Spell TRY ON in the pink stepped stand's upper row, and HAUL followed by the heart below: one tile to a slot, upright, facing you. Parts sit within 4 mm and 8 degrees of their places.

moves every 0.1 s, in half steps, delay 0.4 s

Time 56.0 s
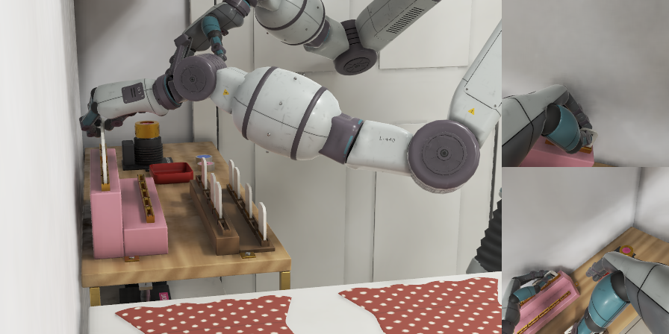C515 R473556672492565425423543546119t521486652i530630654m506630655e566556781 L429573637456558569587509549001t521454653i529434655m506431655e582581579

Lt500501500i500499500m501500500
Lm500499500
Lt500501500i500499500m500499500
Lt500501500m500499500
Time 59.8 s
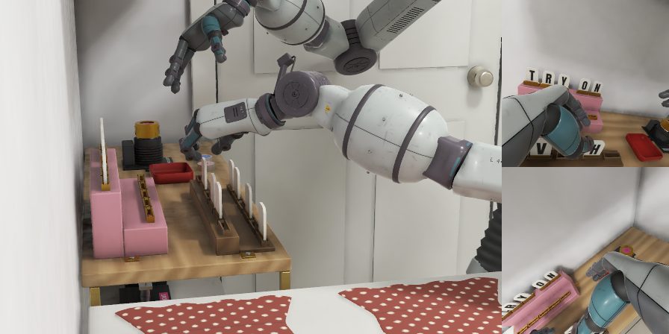C515 R473556672492566425423543546119t521486652i530630654m506630655e566556781 L479587631469566569594509534021t521463653i529422655m506422655e620587551

L500514508t500498500i500501500m500502500
L500506503t500497499i500503499
Lt500501500i501500500m499500500
Lt500499500i500502500m499500500
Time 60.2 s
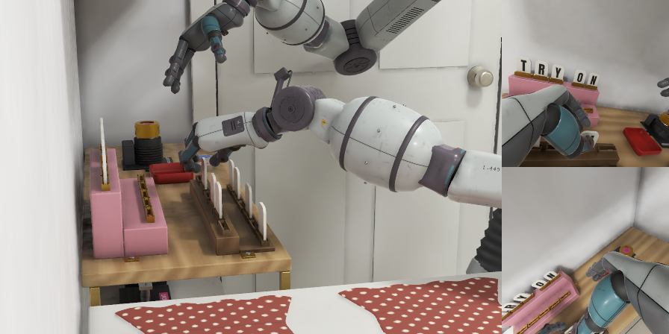C515 R473556672492565425423543546119t521486652i530630654m506630655e566556781 L478593637469566569593508534017t521461653i529424655m506423655e621590557

Lt500495499i500503499m500502499
Lt500500501i500502500m500503500
Lt500498501i500504501m500504501
Lt500499501i500502501m500504501
Lt500496500i500505500m500505500
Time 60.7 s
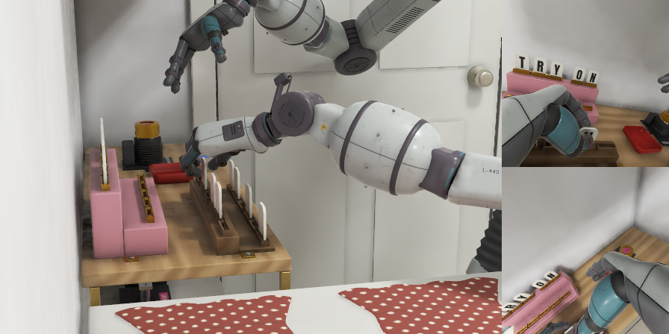C515 R473556672492565425423543546119t521486652i530630654m506630655e566556781 L478595638469566569593509535012t522458653i530426654m505424654e621590557

Lt500495500i500506500m500506500
Lt500495500m500506500
Lt500495498i500503498m500502498
Lt501490496i500505497m501502497
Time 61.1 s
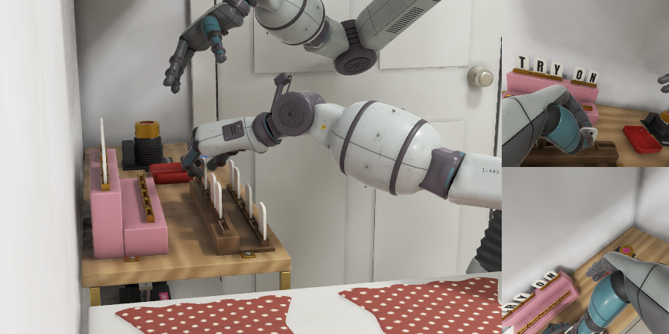C515 R473556672492565425423543546119t521486652i530630654m506630655e566556781 L478595638469566569593509535005t522456653i530430655m506429655e621590557

L500498500t501485494i500507496m501504497
L500478500
L499456499t501487496i499509497e482490487
L497428497m500506498
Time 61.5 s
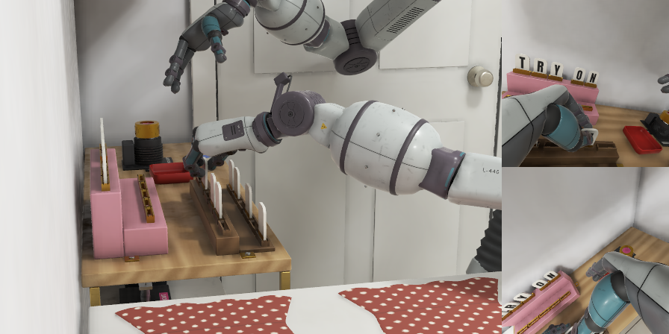C515 R473556672492565425423543546119t521486652i530630654m506630655e566556781 L478595638469566569593509535002t522454654i530433655m505432655e621590557

L495412489
L487428460499502501500
L477458425500504503500
L472488402500504503500
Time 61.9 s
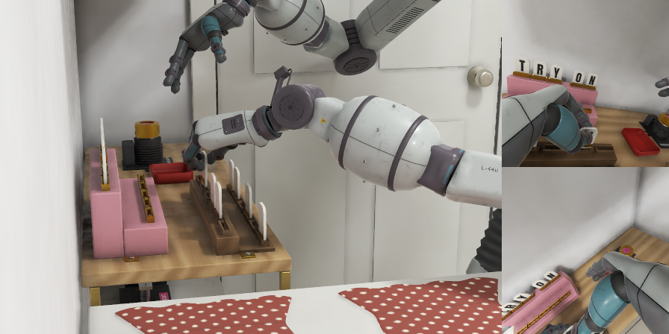C515 R473556672492565425423543546119t521486652i530630654m506630655e566557781 L478588638469566569593509535000t522453653i530433655m506431655e618589555

L471504395500502503500
L471512395499502504500
L469514396500504506500e507450429
L471512395500504506500e504446432
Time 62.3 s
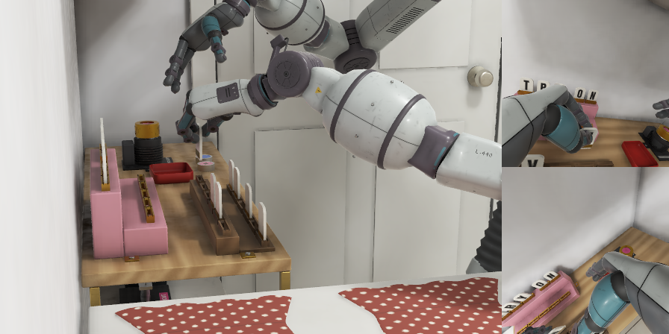C515 R473556672492565425423544546119t521486652i530630654m506630655e566557781 L475576627469566569594510533000t522453653i530433655m506432655e614582544

L471514395499502504500e504448441
L468518400
L468522412500500503500
L471524436
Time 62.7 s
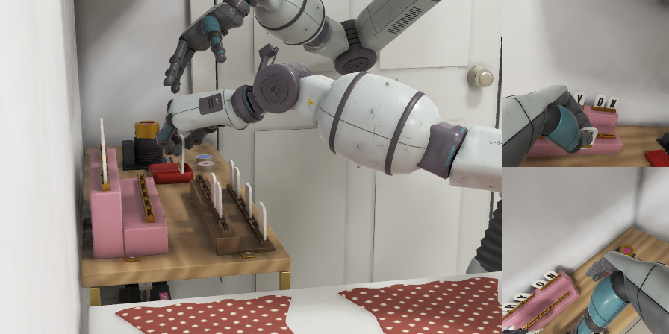C515 R473556672492565425423543546119t521486652i530630654m506630655e566556781 L468578604468565569594513531000t522453653i530433655m506432655e616571530

L477522461
L488514484
hold
hold
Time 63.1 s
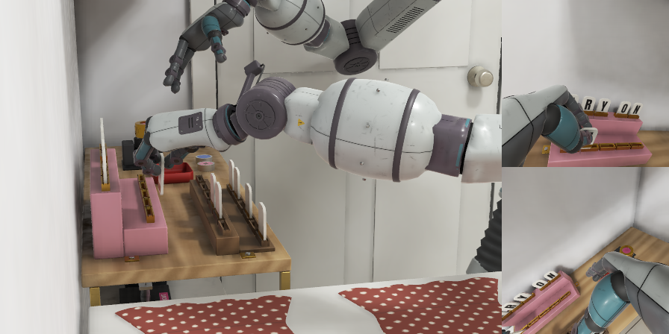C515 R473556672492566425423543546119t521486652i530630654m506630655e566556781 L461582584468565569594515529000t522453653i530433655m506432655e614563522

hold
L499508501499502501500
L499516504497504503500
L499518504497502500500
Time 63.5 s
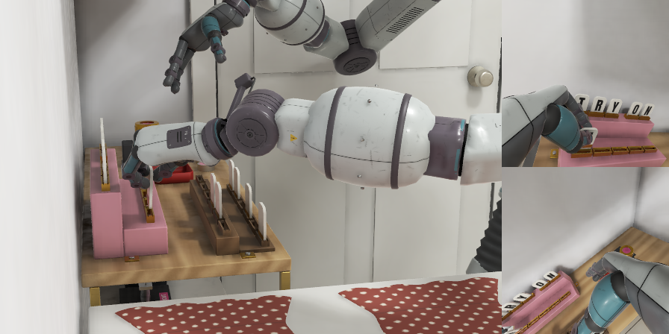C515 R473556672492565425423543546119t521486652i530630654m506630655e566556781 L459585581468565569594516529000t522453653i530433655m506432655e613562522

L499518501
L500514500500492497500
L500512500501484496500
L500510503501478496500
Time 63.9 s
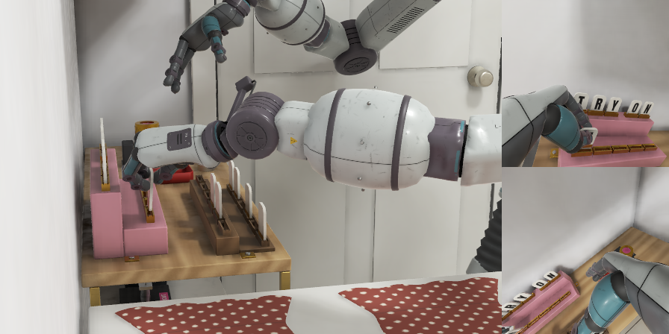C515 R473556672492565425423543546119t521486652i530630654m506630655e566556781 L459587582468565569595517528000t522453653i530433655m506432655e613563522

L501510504501474496500
L501506501500482497500e514532531
hold
hold
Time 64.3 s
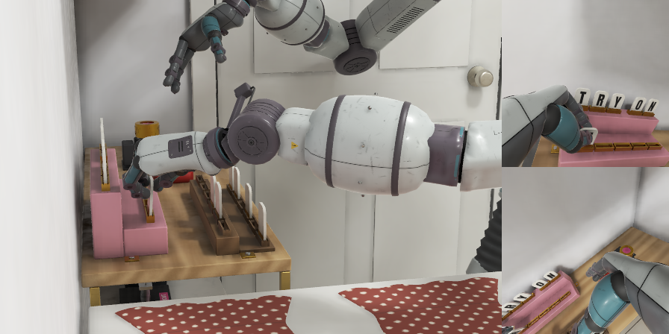C515 R473556672492565425423543546119t521486652i530630654m506630655e566556781 L458590581465566567593514535000t522453653i530433655m506432655e615568527

hold
Lt502490497i500506497m500505497
Lt500497499i500502499m500502499
Lt500501500i500499500m500499500
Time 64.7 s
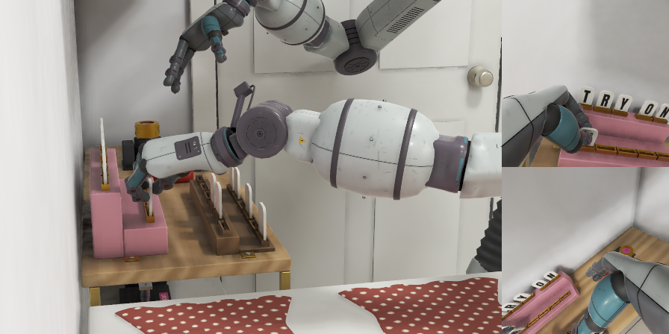C515 R473556672492565425423543546119t521486652i530630654m506630655e566556781 L458591581459566563589513544001t521453653i530433655m506431655e616572531

hold
Lt500501500i500499500m500499500
Lt500501500
Lt500503500i500497500m500497500
Lt500507500i500492500m500493499
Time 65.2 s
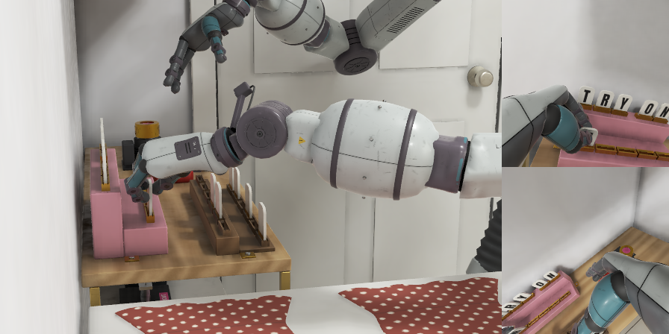C515 R473556672492565425423543546119t521486652i530630654m506630655e566556781 L458591581459566563589513544004t521455653i530432655m506429656e616572531

Lm500494499
Lt500503500m500497499
L500496500
L501478499
L503458494t501501500i500498500m500499500
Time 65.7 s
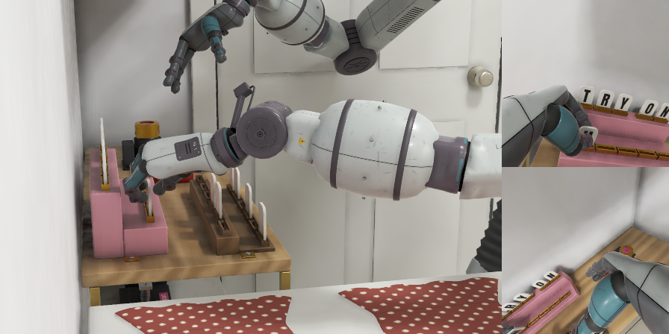C515 R473556672492565425423543546119t521486652i530630654m506630655e566556781 L458591581459566563589513544016t521461653i530425655m506423655e616572531

L513444493501500499500t501502500
L530444496501502499500
L561472502501508499500t500501500m500499500
L589506509503512497500
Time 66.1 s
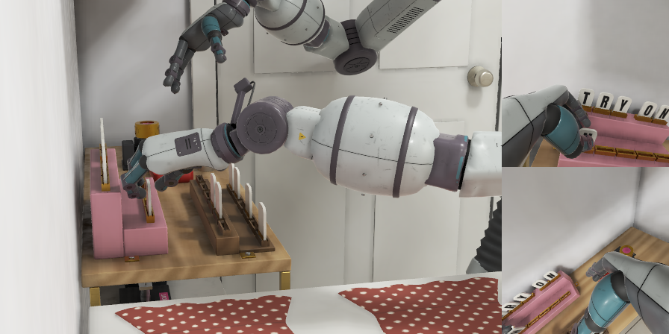C515 R473556672492565425423543546119t521486652i530630654m506630655e566556781 L459586581459566563589513544018t521461653i530423655m506423654e616571530

L600522509503512497500
L595520509503512497500
L575516508503510497500e557468461
L549512505503508497500
